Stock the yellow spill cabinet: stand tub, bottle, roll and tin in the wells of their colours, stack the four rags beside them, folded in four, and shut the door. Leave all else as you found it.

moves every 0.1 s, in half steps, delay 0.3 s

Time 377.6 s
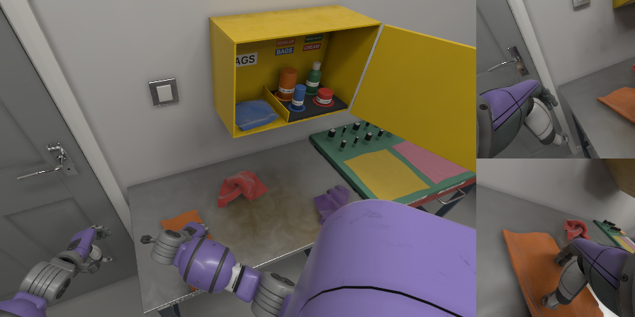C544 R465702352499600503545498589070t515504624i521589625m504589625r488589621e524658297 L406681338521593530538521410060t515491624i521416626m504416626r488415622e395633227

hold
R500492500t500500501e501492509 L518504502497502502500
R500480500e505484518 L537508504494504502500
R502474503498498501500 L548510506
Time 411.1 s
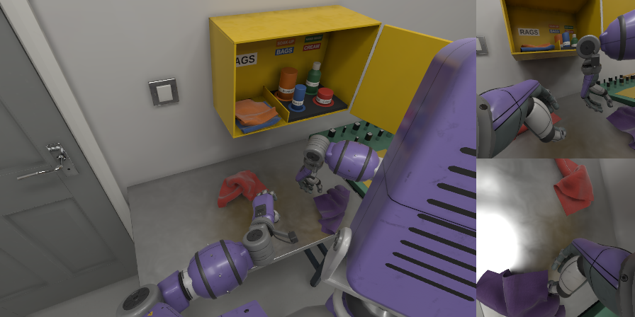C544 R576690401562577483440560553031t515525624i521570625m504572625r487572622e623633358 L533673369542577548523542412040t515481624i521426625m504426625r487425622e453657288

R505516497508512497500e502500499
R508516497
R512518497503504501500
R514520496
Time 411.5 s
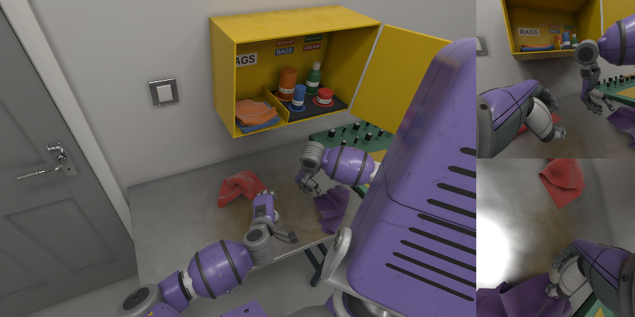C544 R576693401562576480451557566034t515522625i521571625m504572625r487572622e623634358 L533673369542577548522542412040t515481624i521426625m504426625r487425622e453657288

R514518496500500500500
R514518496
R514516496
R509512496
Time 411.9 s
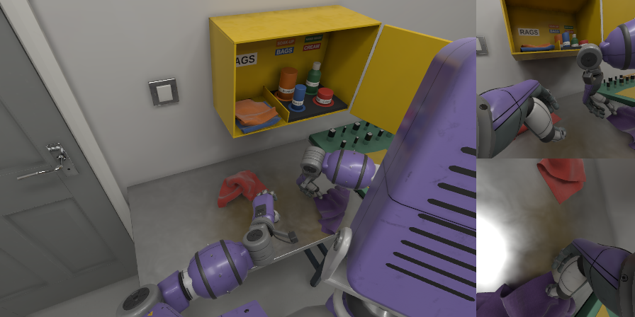C544 R578696400561576480453556569034t515522625i521571625m504572625r487572622e625635357 L533673369542577548522542412040t515481624i521426625m504426625r487425622e453657288

hold
hold
hold
Rt500506500i500497501m500495500r500494500
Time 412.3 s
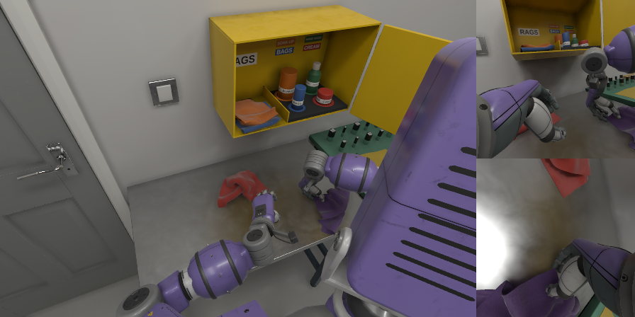C544 R580699399561576480453556568034t515522625i521571625m504572625r487572622e626635356 L533673369542577548522542412040t515481624i521426625m504426625r487425622e453657288

hold
Rt500506500i500496500m500495500r500494500
Rt500505500i500493500m500494500r500494500
Rt500505500m500495500r500494500
Ri500494500m500494500r500494500
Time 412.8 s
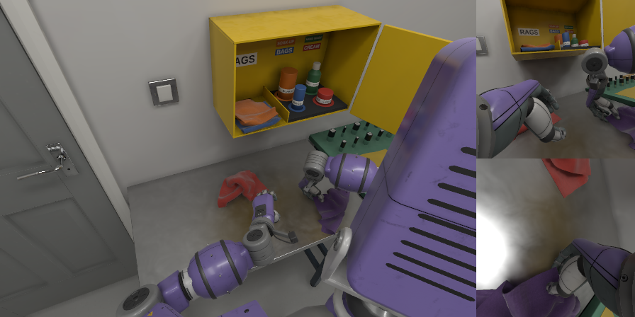C544 R580699399561576480453556568025t515527625i521568626m504567626r487567622e626636356 L533673369542577548523542412040t515481624i521426625m504426625r487425622e453657288

Rt500505500i500493500m500494500r500494500
Rt500505500i500494500m500494500r500494500
Rt500505500i500493500m500494500r500494500
Rt500505500i500493500m500494500r500494500
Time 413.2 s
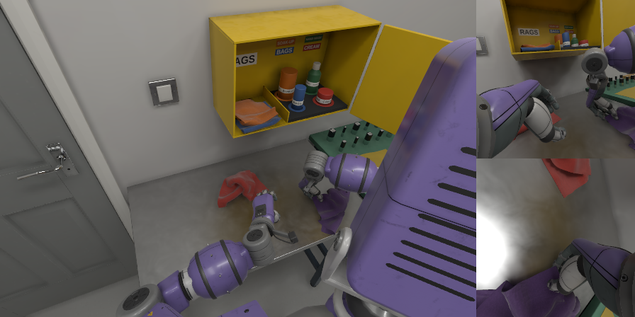C544 R580699399561576480453556568014t515532625i521561626m504561626r487560622e626636356 L533673369542577548523542412040t515481624i521426625m504426625r487425622e453657288

Rt500505500i500493499m500494500r500494500
Rt500506499i500493498m500494499r500494499
Rt500507499m500494499r500495499
Rt500507499i499496498m500497499
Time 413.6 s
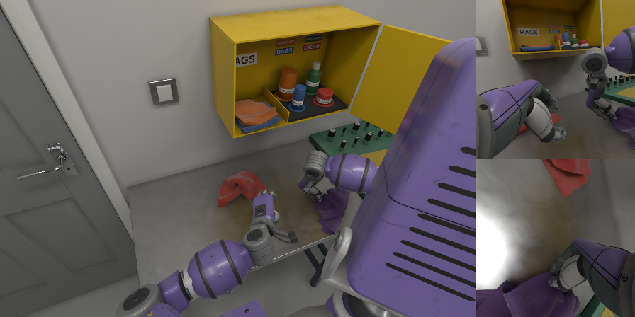C544 R580699399561576480453556568000t515538625i521553626m504553626r487552622e626636356 L533673369542577548522542412040t515481624i521426625m504426625r487425622e453657288

Rt501518493i498489496m501496497
Rt504533484i497480491m501491494
Rt506542476i497473487m501487493
hold
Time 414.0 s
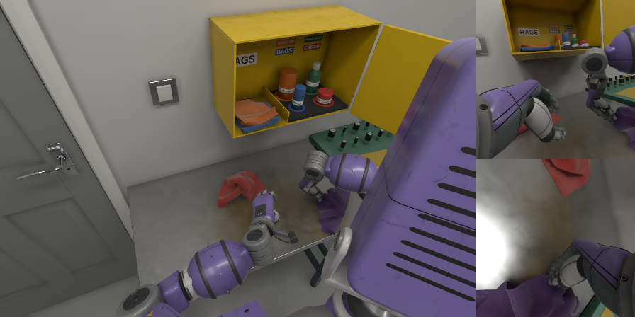C544 R580699399561576480453556568000t515539625i521552626m504550626r487547621e626636356 L533673369542577548522542412040t515481624i521426625m504426625r487425622e453657288

hold
hold
R500480500503502505500
R499460498507502510500
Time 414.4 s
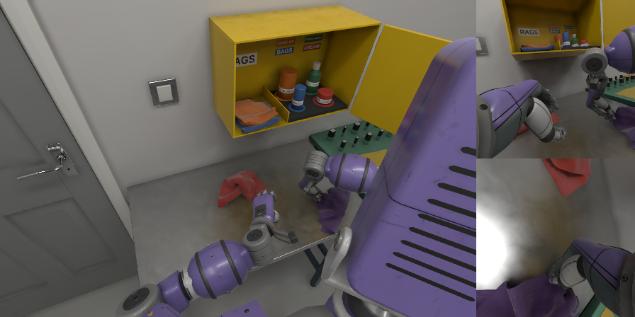C544 R580699399561576480453556568000t515541625i522550625m507550626r487547621e626636356 L533673369542577548522542412040t515481624i521426625m504426625r487425622e453657288

R501448497509502513500
R499450496506502513500
R501446497507504514500
R498442497508504516500
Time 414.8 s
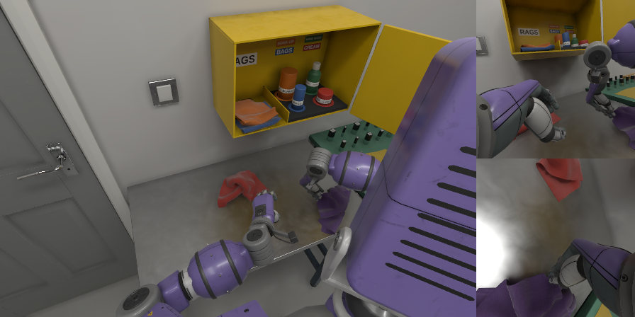C544 R580693399557580482451550571000t515541625i522549625m508550626r487547621e630633355 L533673369542577548522542412040t515481624i521426625m504426625r487425622e453657288

R495438496511506519500t505541476
R493432497512506521500
R493422497514506524500
R492420496515506526500e538464482
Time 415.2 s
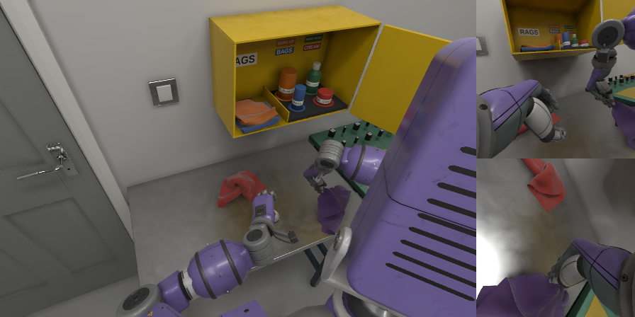C544 R579682398547587486448540575000t516541625i522549625m508550626r487547621e636629352 L533673369542577548522542412040t515481624i521426625m504426625r487425622e453657288

R489416495516506528500
R488416493516506528500
R488416493513506527500
R489416495515506529500
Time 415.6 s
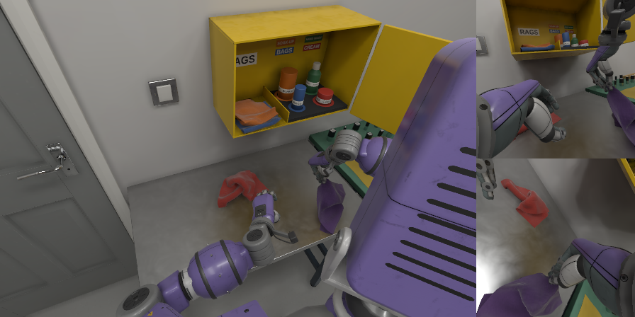C544 R577666398530595495445522581000t516541625i522549625m508550626r487547621e643622349 L533673369542577548523542412040t515481624i521426625m504426625r487425622e453657288

R491420494515506529500
R490416492516508528500
R489418491516508528500
R486418490513506527500m497486492
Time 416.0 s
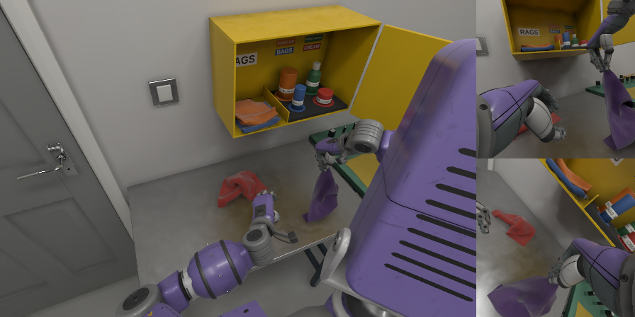C544 R574650397513599504446504584000t516541625i522550626m508550626r487547621e648619346 L533673369542577548523542412040t515481624i521426625m504426625r487425622e453657288

R488416493515506526500
R487418492515506526500
R487418492516506528500
R487420492516506528500
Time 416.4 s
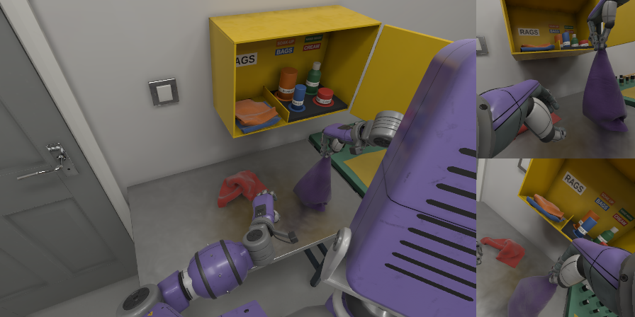C544 R571631395492598516452482586000t515542624i522551626m505551627r487547621e653613341 L533673369542577548522542412040t515481624i521426625m504426625r487425622e453657288

R486420490516506528500
R486424490515504526500e507486493
R492450496510504518500e504488495
hold
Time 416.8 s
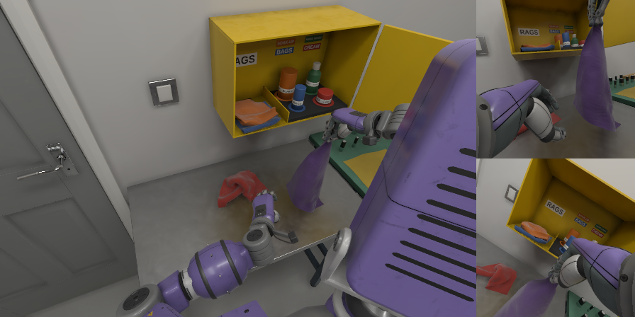C544 R567615394475593528461464585000t514543624i522550626m504551626r487547621e654611339 L533673369542577548522542412040t515481624i521426625m504426625r487425622e453657288

hold
hold
R500500500
hold
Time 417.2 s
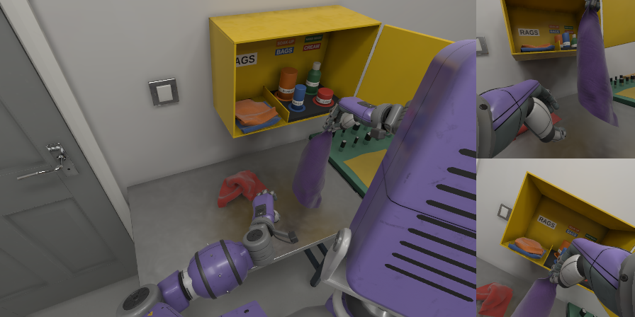C544 R566608393468589532466458584000t514543624i522550626m504551627r487547621e655609338 L533673369542577548523542412040t515481624i521426625m504426625r487425622e453657288

hold
hold
hold
hold
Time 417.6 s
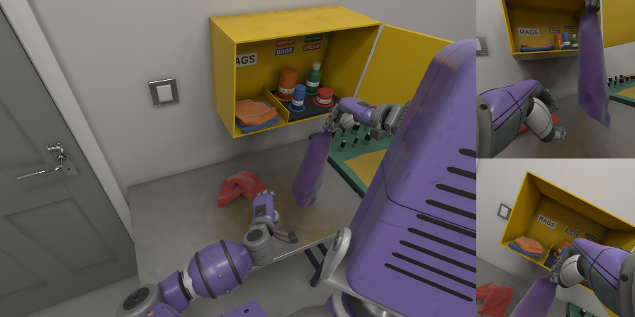C544 R566608393468589532466458584000t514543624i522550626m504551627r487547621e655609338 L533673369542577548523542412040t515481624i521426625m504426625r487425622e453657288

hold
hold
hold
hold
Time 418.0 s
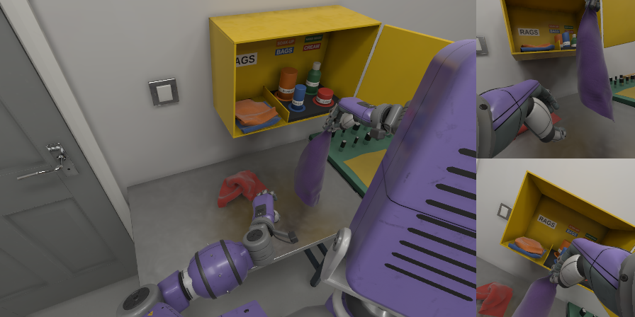C544 R566608393468589532466458584000t514543624i522550626m504551627r487547621e655609338 L533673369542577548522542412040t515481624i521426625m504426625r487425622e453657288

hold
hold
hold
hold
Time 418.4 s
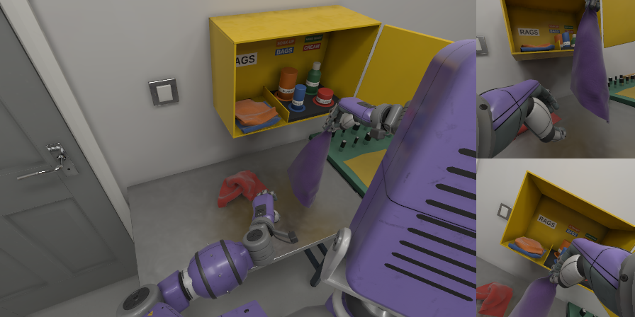C544 R566608393468589532466458584000t514543624i522550626m504551627r487547621e655609338 L533673369542577548522542412040t515481624i521426625m504426625r487425622e453657288

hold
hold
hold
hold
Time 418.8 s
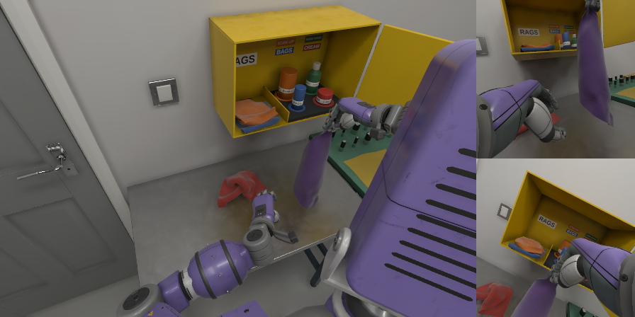C544 R566608393468589532466458584000t514543624i522550626m504551627r487547621e655609338 L533673369542577548523542412040t515481624i521426625m504426625r487425622e453657288

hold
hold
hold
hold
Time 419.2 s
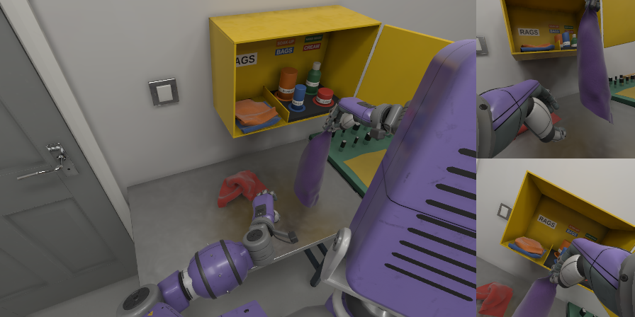C544 R566608393468589532466458584000t514543624i522550626m504551627r487547621e655609338 L533673369542577548523542412040t515481624i521426625m504426625r487425622e453657288

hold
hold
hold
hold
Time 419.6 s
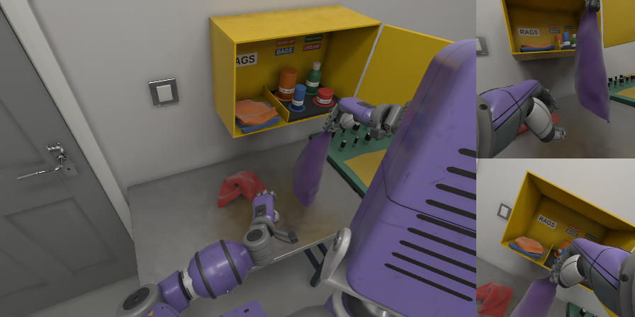C544 R566608393468589532466458584000t514543624i522550626m504551627r487547621e655609338 L533673369542577548523542412040t515481624i521426625m504426625r487425622e453657288

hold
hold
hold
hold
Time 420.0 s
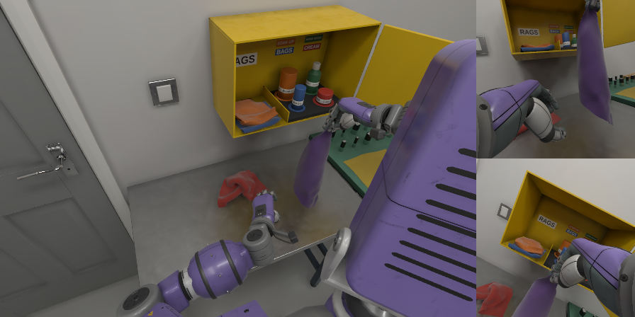C544 R566608393468589532466458584000t514543624i522550626m504551627r487547621e655609338 L533673369542577548523542412040t515481624i521426625m504426625r487425622e453657288

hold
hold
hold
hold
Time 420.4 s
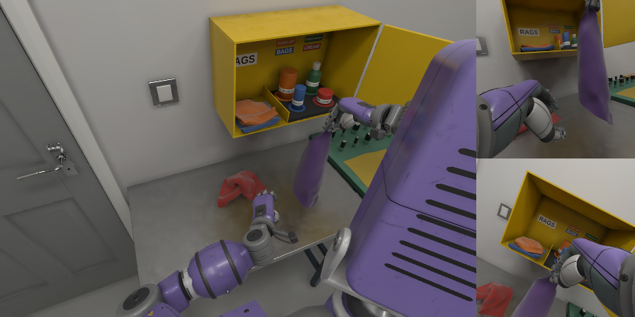C544 R566608393468589532466458584000t514543624i522550626m504551627r487547621e655609338 L533673369542577548523542412040t515481624i521426625m504426625r487425622e453657288

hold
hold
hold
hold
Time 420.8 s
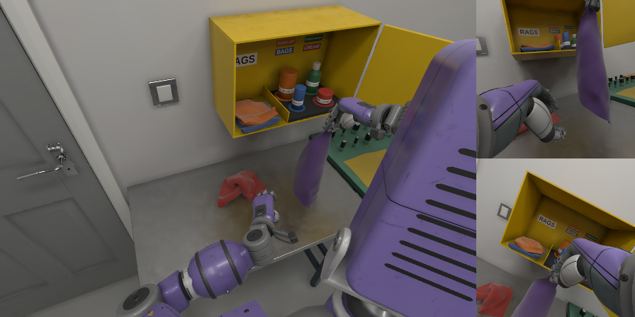C544 R566608393468589532466458584000t514543624i522550626m504551627r487547621e655609338 L533673369542577548523542412040t515481624i521426625m504426625r487425622e453657288

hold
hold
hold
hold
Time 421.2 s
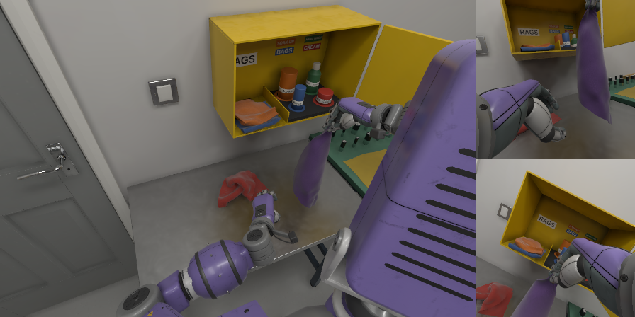C544 R566608393468589532466458584000t514543624i522550626m504551627r487547621e655609338 L533673369542577548523542412040t515481624i521426625m504426625r487425622e453657288

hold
B500501500
B498504500
B495508500
L499500498502500499500 B492514500
B489520500
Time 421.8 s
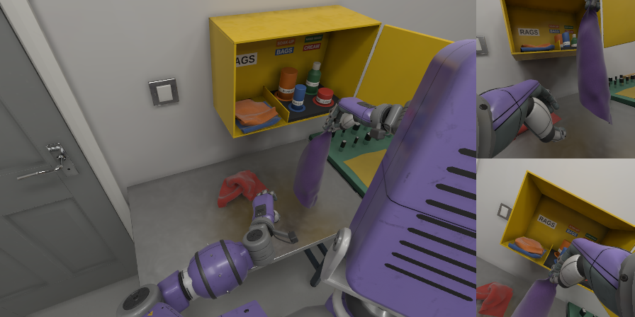C544 R566608393468589532466458584000t514543624i522550626m504551627r487547621e654609338 L533673369542577548522542412040t515481624i521426625m504426625r487425622e452657288

B486525500
B483530500
B481533500
B480536501
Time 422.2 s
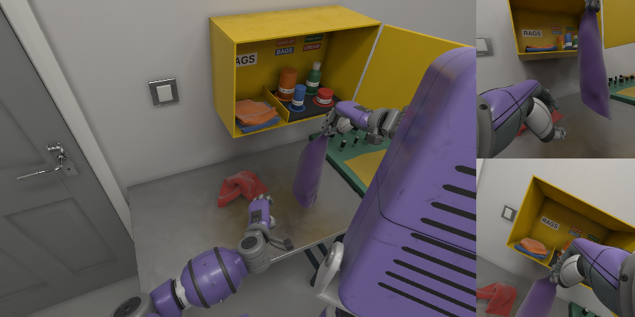C544 R560608387468589532466458584000t514543624i522550626m504551627r487547621e649609331 L528673363542577548523542412040t515481624i521426625m504426625r487425622e447657281

B479537501
B479538500
B478539500
B479538500
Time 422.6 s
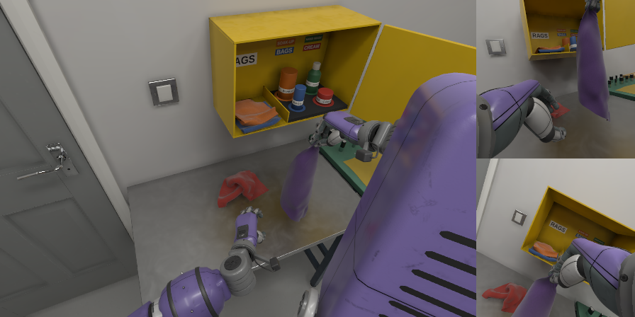C544 R550608373468589532465458584000t514543624i522550626m504551627r487547621e639609319 L517673349542577548523543412040t515481624i521426625m504426625r487425622e437657268

B480536501
B482533500
B484529500
B486525500
